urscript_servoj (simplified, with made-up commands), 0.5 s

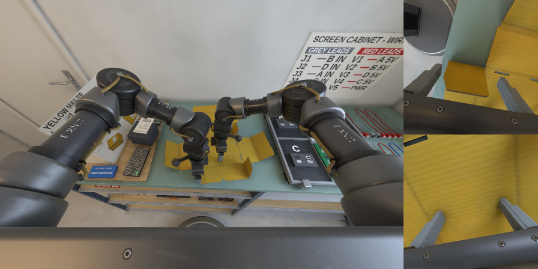R joints 84 10 -112 87 -67 -5 73, 506 -90 15, 0 0 -100, -100 -8 0, 99. L joints 89 -1 -113 110 -68 -8 115, 379 19 51, -1 0 -100, 100 10 -1, 100. Torso joints 819. Base. Head 0 52. Camera 123 0 648, 62 0 -79, 0 -100 0
right: servoj([1.4692, 0.1665, -1.9574, 1.5207, -1.1633, -0.0795, 1.2775])
right: rq_move(25)
left: servoj([1.5505, -0.0182, -1.9728, 1.9151, -1.1946, -0.1443, 2.0070])
left: rq_move(22)
set_torso([0.819])
set_base([0.000, 0.000, 0.0000])
set_head([-0.0013, 0.9076])

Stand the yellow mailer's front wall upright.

right: servoj([1.4484, 0.1607, -1.9679, 1.4938, -1.1455, -0.0891, 1.2592])
left: servoj([1.5687, -0.0115, -1.9589, 1.8802, -1.1989, -0.1134, 1.9818])
set_torso([0.818])
set_base([0.000, 0.000, 0.0006])
